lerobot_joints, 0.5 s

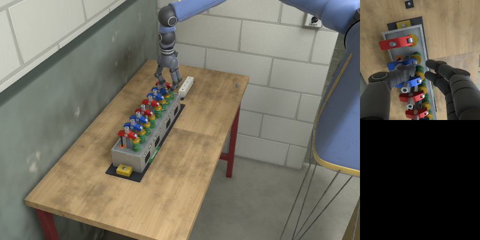R joints 99 36 -116 85 -70 9 -29, 868 -287 206, 0 0 -100, -98 21 0, 21, tips 0 -22 176, 15 22 178, -15 22 178. Torso joints 895. Base. Camera 251 1156 1162, 29 -75 -60, -93 -36 0
{"j1.pos": 98.9, "j2.pos": 35.8, "j3.pos": -115.9, "j4.pos": 84.7, "j5.pos": -69.8, "j6.pos": 8.9, "j7.pos": -29.0, "grip.pos": 14, "thumb_x.pos": 0.0, "thumb_y.pos": -21.7, "thumb_z.pos": 176.1, "index_x.pos": 15.2, "index_y.pos": 21.7, "index_z.pos": 178.3, "middle_x.pos": -15.2, "middle_y.pos": 21.9, "middle_z.pos": 178.4, "t1.pos": 895.3, "forward.pos": 0.0, "left.pos": 0.0, "turn_left.pos": 0.0}

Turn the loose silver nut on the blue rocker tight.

{"j1.pos": 98.0, "j2.pos": 33.2, "j3.pos": -116.3, "j4.pos": 75.7, "j5.pos": -70.2, "j6.pos": 11.9, "j7.pos": -34.9, "grip.pos": 14, "thumb_x.pos": 0.0, "thumb_y.pos": -22.7, "thumb_z.pos": 177.1, "index_x.pos": 15.2, "index_y.pos": 21.6, "index_z.pos": 178.4, "middle_x.pos": -15.2, "middle_y.pos": 22.0, "middle_z.pos": 178.3, "t1.pos": 895.3, "forward.pos": 0.1, "left.pos": 0.2, "turn_left.pos": 0.1}
